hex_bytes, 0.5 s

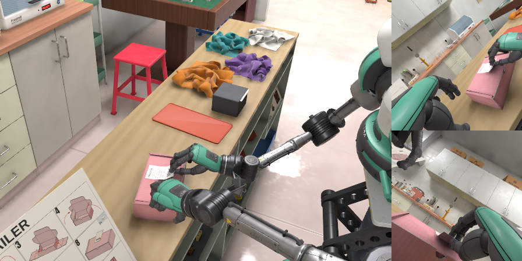R -22 787 870, -83 55 8, -55 -83 7, 0, tips 15 40 123, 24 51 124, 7 51 124, -10 43 56, -22 42 50. L -30 732 665, -24 94 24, 65 34 -68, 56, tips 15 -11 124, 24 -82 125, 7 -82 125, -10 -40 66, -22 -39 60. Base. Camera 873, 3 59 80, 100 -5 0

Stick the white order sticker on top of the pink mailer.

8027DD81480C7FE7FCFB57FF76082D81686681580986D8268008008008008008008008008008008008006C6800800800800800800800800800800800800800800800800800800
